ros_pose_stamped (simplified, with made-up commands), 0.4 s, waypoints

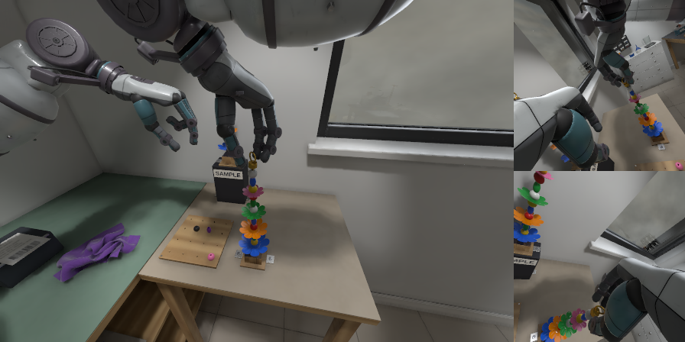R 569 77 1129, -9 -13 -99, 77 -64 2, 28, tips 22 29 153, 34 78 155, 9 78 155. L 636 267 1122, 10 -27 -96, -33 90 -29, 13, tips 21 -34 153, 23 -82 155, 8 -54 93. Base. Head 10 30. Camera 263 15 1270, 85 15 -50, 17 -99 0
right_pose: {position: {x: 0.5695, y: 0.0771, z: 1.1288}, orientation: {x: 0.903, y: 0.422, z: -0.068, w: 0.041}}
right_gripper: {position: 0.0280}
right_thumb: {thumb_x: 0.0218, thumb_y: 0.0295, thumb_z: 0.1532}
right_index: {index_x: 0.0338, index_y: 0.0779, index_z: 0.1546}
right_middle: {middle_x: 0.0090, middle_y: 0.0778, middle_z: 0.1547}
left_pose: {position: {x: 0.6356, y: 0.2675, z: 1.1220}, orientation: {x: -0.172, y: 0.974, z: -0.141, w: 0.028}}
left_gripper: {position: 0.0134}
left_thumb: {thumb_x: 0.0211, thumb_y: -0.0340, thumb_z: 0.1533}
left_index: {index_x: 0.0233, index_y: -0.0815, index_z: 0.1548}
left_middle: {middle_x: 0.0083, middle_y: -0.0541, middle_z: 0.0928}
base: {forward: 0.0000, left: 0.0000, turn_left: 0.000}
head: {pan: 0.171, tilt: 0.522}

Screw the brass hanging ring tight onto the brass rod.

right_pose: {position: {x: 0.5689, y: 0.0771, z: 1.1231}, orientation: {x: 0.900, y: 0.429, z: -0.068, w: 0.042}}
right_gripper: {position: 0.0203}
right_thumb: {thumb_x: 0.0218, thumb_y: 0.0370, thumb_z: 0.1531}
right_index: {index_x: 0.0340, index_y: 0.0775, index_z: 0.1546}
right_middle: {middle_x: 0.0090, middle_y: 0.0779, middle_z: 0.1547}
left_pose: {position: {x: 0.6356, y: 0.2677, z: 1.1218}, orientation: {x: -0.172, y: 0.974, z: -0.141, w: 0.028}}
left_gripper: {position: 0.0135}
left_thumb: {thumb_x: 0.0212, thumb_y: -0.0335, thumb_z: 0.1533}
left_index: {index_x: 0.0232, index_y: -0.0813, index_z: 0.1548}
left_middle: {middle_x: 0.0083, middle_y: -0.0542, middle_z: 0.0930}
base: {forward: 0.0000, left: -0.0001, turn_left: 0.000}
